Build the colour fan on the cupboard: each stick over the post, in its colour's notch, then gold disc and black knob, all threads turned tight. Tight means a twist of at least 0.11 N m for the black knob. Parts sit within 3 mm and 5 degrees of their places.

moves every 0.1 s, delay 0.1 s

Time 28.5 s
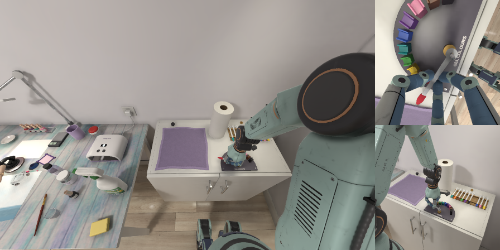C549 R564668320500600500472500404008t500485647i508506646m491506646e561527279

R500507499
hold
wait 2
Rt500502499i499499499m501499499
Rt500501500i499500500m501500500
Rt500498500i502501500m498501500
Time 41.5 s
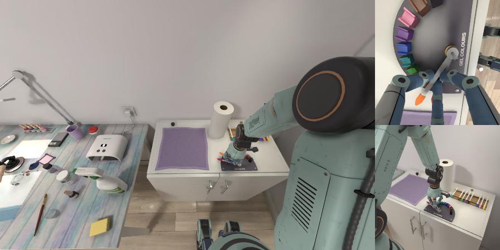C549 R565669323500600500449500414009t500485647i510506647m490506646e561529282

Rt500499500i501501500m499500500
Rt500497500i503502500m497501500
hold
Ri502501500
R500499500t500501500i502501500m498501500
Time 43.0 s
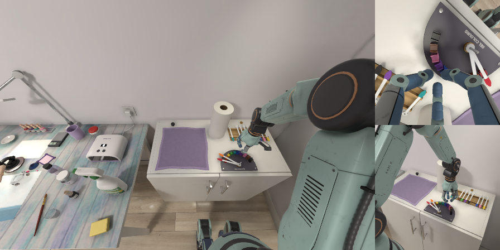C549 R584660338500600500400500496017t500483647i514508647m486508646e569531282

R526501519501553500500
R525501518500552500500
R525500518500552500500
R525500517501551500500
R525501517501552500500
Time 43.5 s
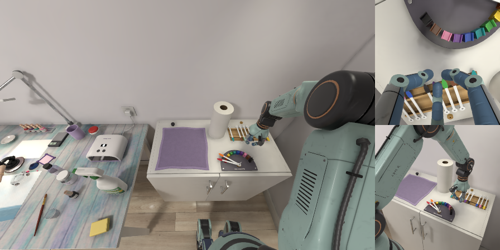C549 R598660348500600499441500581017t500483647i514508647m486508646e576538288

R525501518500552500500
R525501519500552500500
R526501519500552499500
R527501519501553499500
R527501519501551500500
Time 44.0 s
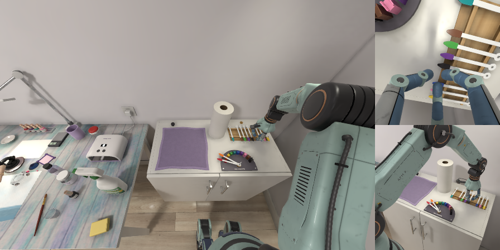C549 R612661359500600499536501593017t500483647i514508647m486508646e583547294

R530501521501552500500
R532502523501551500500
R532509524501548500500
R530515522500541500500
R523516517500526500500
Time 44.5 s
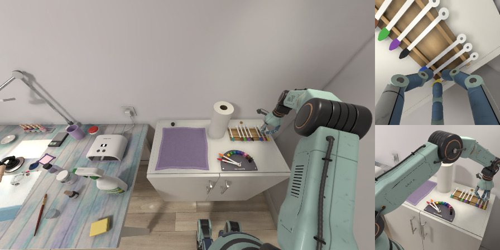C549 R628662371500600500597501526017t500483647i514508647m486508646e592563300

R514512511501510499500
R506506505
hold
hold
R500500500500500500500
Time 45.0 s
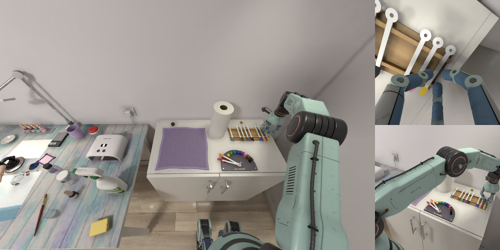C549 R635668376500600500600500502017t500483647i514508647m486508646e597576304

hold
hold
R501506500
R501512500
R501512500
R500509500
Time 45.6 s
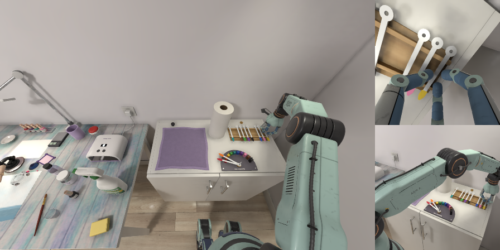C549 R636671376500600500600500501017t500483647i514508647m486508646e597577304

hold
R500501501
hold
R500500500
Rt500506499i496497500m504498500
hold
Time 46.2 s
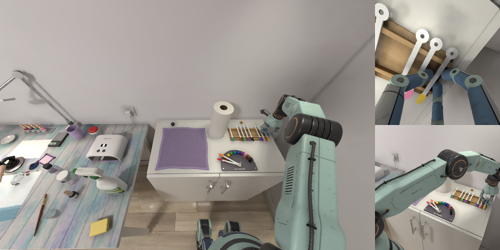C549 R636673376500600500600500502017t500483647i514508647m486508646e597579304

Rt500506500i495497500m504498500
Rt500500499i500500499m504497500
Rt500499499m505496500
Rm505496499
Rt500504499i497498499m502498498
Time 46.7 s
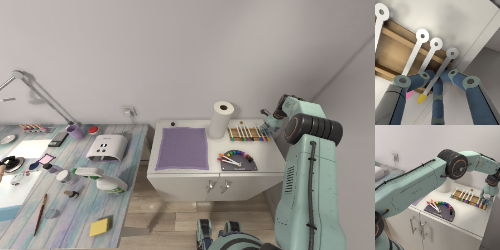C549 R636673376500600500600500502011t500485647i512508647m490507648e597579304

Rt500506498i496497499m501498498
Rt500505499
R500495500i498498499
R500489500500499500500
R499479499500493500500
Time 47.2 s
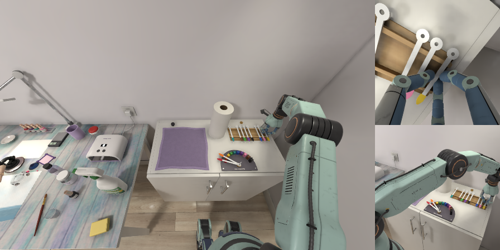C549 R636672376500600500600500502008t500486647i510507646m491506647e597578304

R496472497500485500500
R483474489500471500500i500497499m501497499
R470481481500458500500
R465490477500452500500
R466498478499451500500
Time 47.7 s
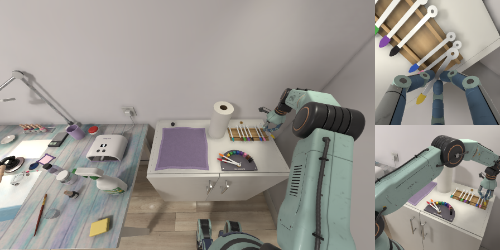C549 R629660371500600501590500543009t500486648i510507646m491506647e592562300

R469501480499450500500
R470501481499450500500
R471501481499451500500
R471501482499450500500
R473500483499451500500
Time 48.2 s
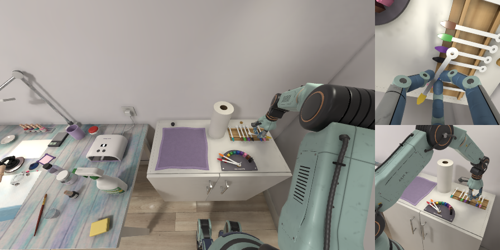C549 R611660360500600500518500598009t500486648i511507646m491506647e582547294

R473500483499451500500
R473501483499451500500
R472501482499450500500
R472500482500451500500
R471500482500451500500
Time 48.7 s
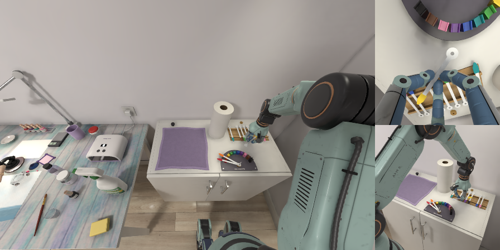C549 R596660350500600500431500573009t500486648i511507646m491506647e575538289

R470501481499450500500
R469501480499451500500
R466501478499450500500
R464501477499452500500
R463501476500456500500
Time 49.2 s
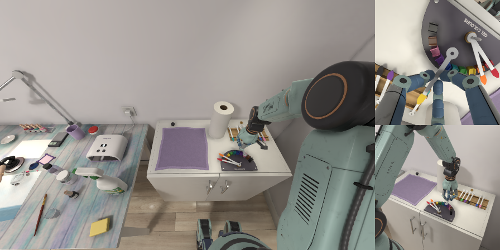C549 R579660339500600500401500487009t500486648i511507646m491506647e567531283

R466500477500463500500
R474500483499476500500
R483501489499487501500
R492501495
hold
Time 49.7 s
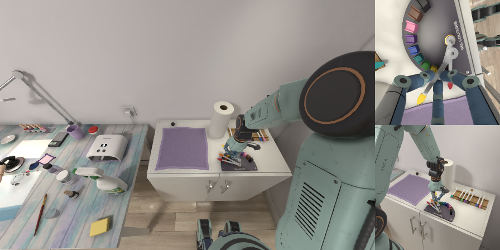C549 R564660328500600500424500435009t500486648i511507646m491506647e560526278

R500500500500500500500
hold
hold
R506500497501500498500
R510501495503499497500
R509502496
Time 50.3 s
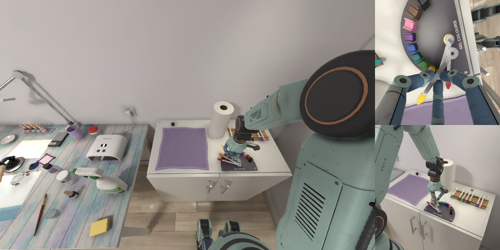C549 R564660328501600501425501434009t500486648i511507646m491506647e560526277

R506503498501500499500
R503504499
R500504500
R500503500
R500502501
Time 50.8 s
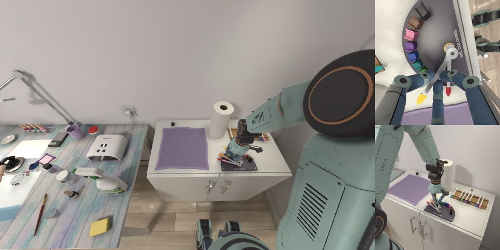C549 R567662326503600503425504434009t500486648i511507646m491506647e561526277

R500501500
R499501500
R499501499
R500501499
R501501500
